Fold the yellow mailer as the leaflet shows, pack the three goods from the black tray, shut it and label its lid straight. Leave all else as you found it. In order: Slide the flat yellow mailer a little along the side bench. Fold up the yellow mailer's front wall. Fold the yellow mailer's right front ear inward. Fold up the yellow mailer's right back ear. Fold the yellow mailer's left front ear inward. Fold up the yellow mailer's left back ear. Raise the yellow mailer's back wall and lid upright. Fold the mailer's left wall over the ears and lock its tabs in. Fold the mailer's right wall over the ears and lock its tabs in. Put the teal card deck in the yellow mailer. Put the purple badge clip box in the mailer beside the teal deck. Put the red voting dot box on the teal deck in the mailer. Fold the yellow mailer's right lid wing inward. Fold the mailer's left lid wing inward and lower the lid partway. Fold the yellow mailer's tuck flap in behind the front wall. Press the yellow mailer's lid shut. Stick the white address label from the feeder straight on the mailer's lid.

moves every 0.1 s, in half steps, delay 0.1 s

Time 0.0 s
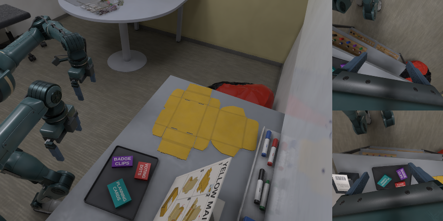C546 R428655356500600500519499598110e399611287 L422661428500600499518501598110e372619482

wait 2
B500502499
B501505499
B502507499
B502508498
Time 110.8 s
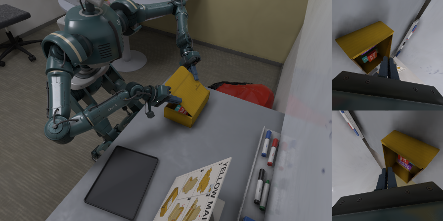C546 R521672425584548524447581526004e412660373 L542673463527547416551419471004e521630582

hold
L506504512497498500540
L506502525496498499500
L505496539496498499500
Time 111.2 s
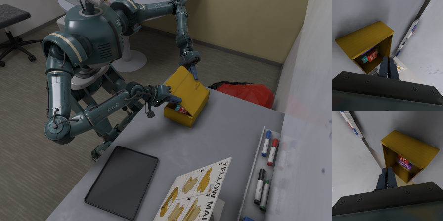C546 R521672425584548525446580526004e412660373 L542673466527546416551419472013e519631584

R500504497502502501500 L497486540
R501504498 L496478542
L498472539502500501469
L500458523506500509500
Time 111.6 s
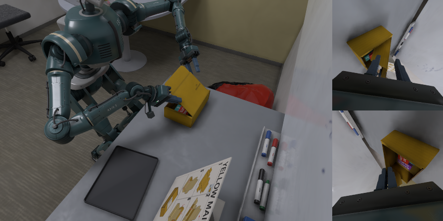C546 R521672425584548525447580526004e412660373 L541668475528545415551418473037e513628593

L501444506511500519500
L493440490513500520500
L473452467509500517500
L455468443507500513500
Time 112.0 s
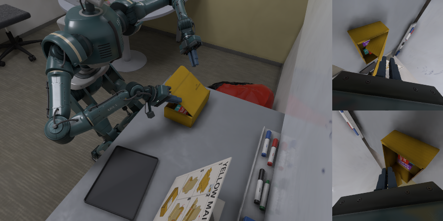C546 R521672425584548525447580526004e412660373 L539656473521554419561428467001e515618590

L447478432506500509500e534458436
L449484428506500509500
L449488428504500511500
L450492427504500511500
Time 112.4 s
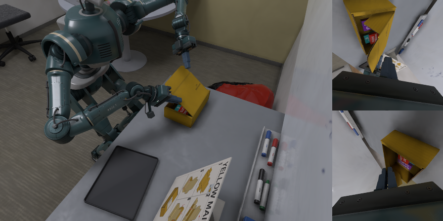C546 R521672425584548525447580526004e412660373 L528652457517559421566434464000e522610574

L452498428506500509500
L451504430506500509500
L448514433504500508500e513488414
L453524444504500508500e509496426
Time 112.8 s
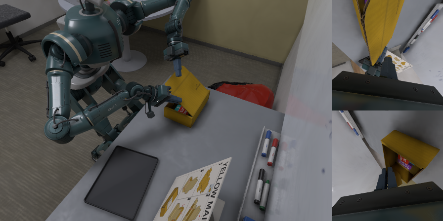C546 R521672425584548525447581526004e412660373 L517653441512564424571441462000e526607555

L461530472e507508458
L471534498e507518485
L480538510e507524498
L486546509e508530499
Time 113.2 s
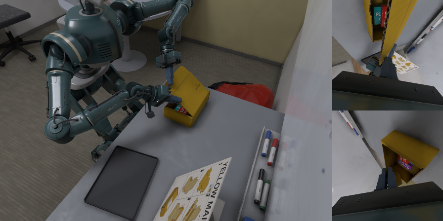C546 R521672425584548525447581525004e412660373 L510660438511564424572442462000e528610549

R502500497 L498552503e508534493
L507554498e508534493
L515544494e506526495
L519534492502500501500e503516492
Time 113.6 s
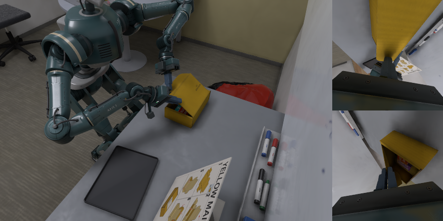C546 R521673425584548524447581525004e412660373 L510669438511564424572442462000e529616548

L520526493
L522522491
L522518491
R496498505504498498500 L522520491501498498500
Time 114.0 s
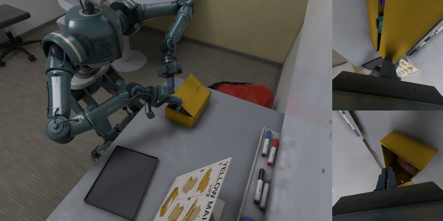C546 R522673424585548523447581526004e412660373 L513671436510563423572442461000e529617547

R491508508498498486500 L512532497495498486500
R487518510491498476500 L503542502489498474500
R486522512489496471500 L502546504486496469500
R486522512489496474500 L503538502485498471500
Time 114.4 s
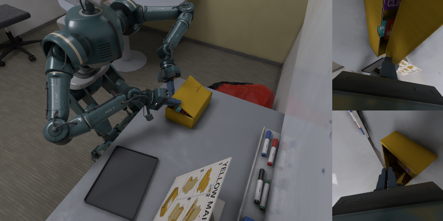C546 R521676425592535519462591518004e407667376 L513678436520555419562429466000e531629547

R490514510495496486500 L506524502491498483500
R493504510501496496500
hold
R495500506
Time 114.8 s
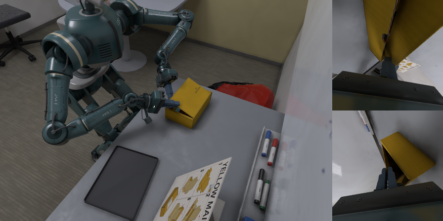C546 R520678425594530518468594515004e404671377 L512681437524550417556423470000e530635548

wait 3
Re491518511
Re488540526
Re488550536
Re488554541
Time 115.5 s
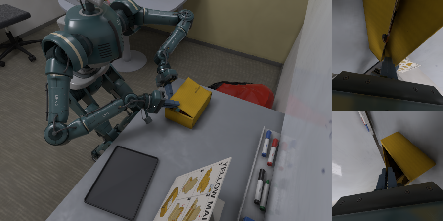C546 R520678425594530518467593514004e403678382 L512681437524550417556423470000e530635548

R496500505e489554547
Re492554554
R495500504503498500500e495554559
Re499554564
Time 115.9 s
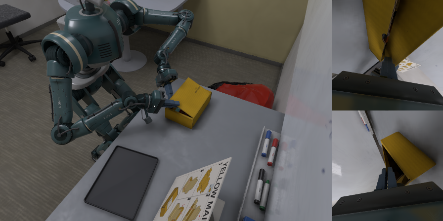C546 R520678426594530519467593514004e402690394 L512681437524550417556423470000e530635548

Re502548567
hold
hold
R496500502
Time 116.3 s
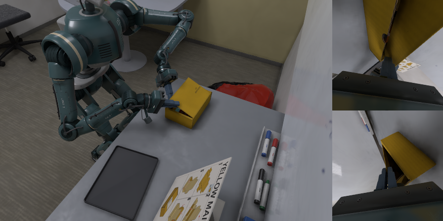C546 R520678426594530519467593515004e402696403 L512681437524550417556423470000e530635548

Re496502505
hold
hold
L493500510
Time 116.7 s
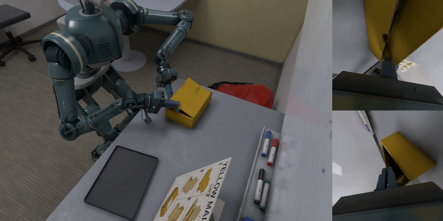C546 R520678426594530519468593515004e403697404 L512680437524550417556423470000e530635548

L483492519
L499468522505502506500
L521444519510504513500
L529434517511506516500e492402534
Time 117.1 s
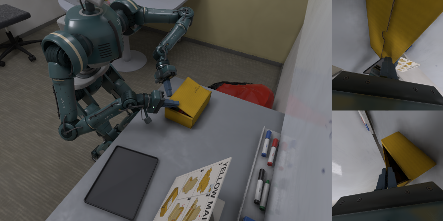C546 R519677426593529520467593515004e402696403 L512674441520554418560427466000e530627552

L532442517509506517500e486406535
L545474517513504520500
L558512517515502524500e484434508
L556530515516500525500e488450493
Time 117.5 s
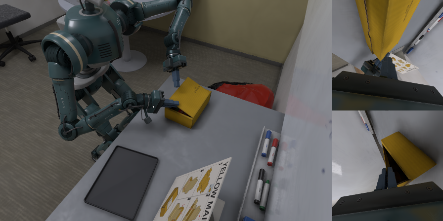C546 R519678426593529520467593515004e402696403 L522668444509563423569440459000e527609557

L537532514517498528500e496482489
R498502499502500501514 L516528509513500525500e502504494
R498502496 L504516505507500513500e502506494
R493500487
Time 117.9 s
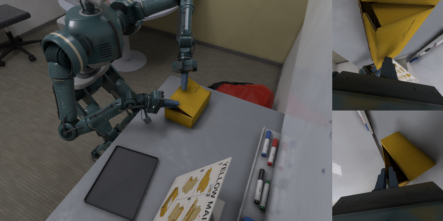C546 R519678426593530520467593515017e402696403 L527673446499570429577455455000e527608555

R483498472
R476498459
R470500450
R465490443500500500512 L496508502
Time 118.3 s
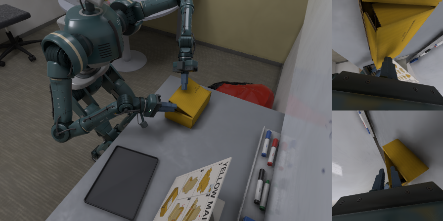C546 R514678417593530520467593516018e394692397 L527673446499570429577456455000e527608555

R461470435 L493522502
R453466429498502499500e442448458 L492534504
R443478423497508500500e426450471 L495536504
R437492424497512500500e416448481 L496532502502500501500
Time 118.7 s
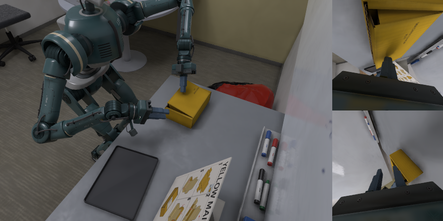C546 R503672401594530517467593516030e381680387 L526679447499570429577456455000e527609554

R434498425496512499500e413444489 L499528502
R433498423496512499500e416444498 L500524500
R433498423494514501500e423450509 L500518500
R434498425494514501500e433466522 L500494500
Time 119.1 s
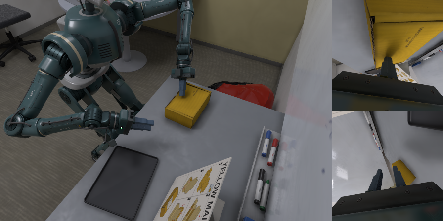C546 R488671385595530507469594515030e362668387 L525684447499571429577456455000e528611553

R433500423496514499500e440486535 L500458500
R432502421496514499500e452506544 L505440504503496502500
R431502422494514501500 L515460514513484510500
R431502422496514502500 L525482519519476515500
